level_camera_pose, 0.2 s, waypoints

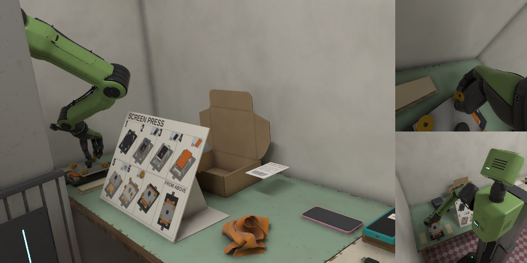R -462 475 1533, 2 100 4, 39 -5 92, 24, tips 15 28 124, 24 66 125, 7 67 126, -10 42 58. Base. Camera 528, -3 26 97, 99 10 0
R385619633502600504539495592024t500500500i500500500m500500500r500500500 B500500500

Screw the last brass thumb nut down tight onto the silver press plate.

R384619633501600499449501586018t501504499i500499500m500497499r500498508 B501500500
